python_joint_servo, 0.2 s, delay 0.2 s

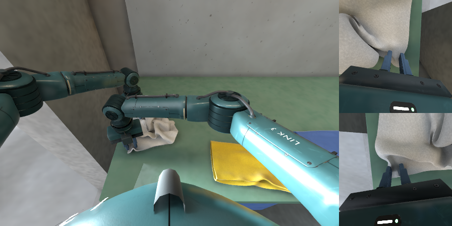R joints 77 -13 -95 68 79 -84 63, 394 153 816, 0 0 -100, 35 -94 0, 22. L joints 88 24 -107 68 95 -72 -160, 561 153 818, 0 0 -100, 40 92 0, 21. Torso joints 356. Base. Head 0 45. Camera 110 0 1286, 71 0 -71, 0 -100 0
right.servo_j([1.340, -0.232, -1.661, 1.195, 1.377, -1.461, 1.093])
right.gripper.move(0.022)
left.servo_j([1.532, 0.419, -1.870, 1.191, 1.659, -1.265, -2.786])
left.gripper.move(0.021)
torso.move(0.356)
base.move(0.000, 0.000, 0.000)
head.move(-0.001, 0.787)

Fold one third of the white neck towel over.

right.servo_j([1.337, -0.214, -1.663, 1.208, 1.373, -1.456, 1.090])
right.gripper.move(0.012)
left.servo_j([1.527, 0.413, -1.871, 1.194, 1.653, -1.261, -2.775])
left.gripper.move(0.012)
head.move(-0.001, 0.786)
